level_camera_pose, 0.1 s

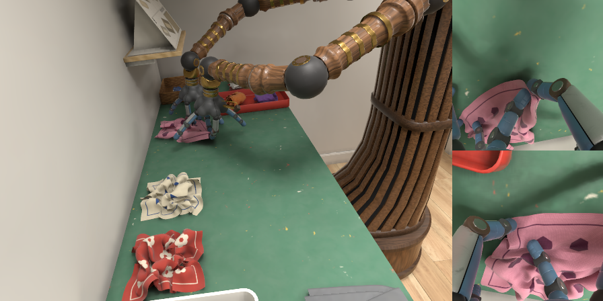R -213 621 1312, -7 100 1, -43 -2 -90, 29, tips 0 -37 182, 140 0 161, 0 12 179, -140 0 161. L -123 589 1097, -12 99 9, 36 13 -93, 0, tips 0 12 180, 146 0 157, 0 -5 172, -146 0 157. Base. Camera 644, -5 52 85, 99 10 0
R447655578493600501457498410029t500500500i500500500m500500500r500500500 L469647524488599509536513407000t500500500i500500500m500500500r500500500 B500500500

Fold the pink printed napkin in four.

R446657577491600499458495409025t500504499 Lt500491495m500513491
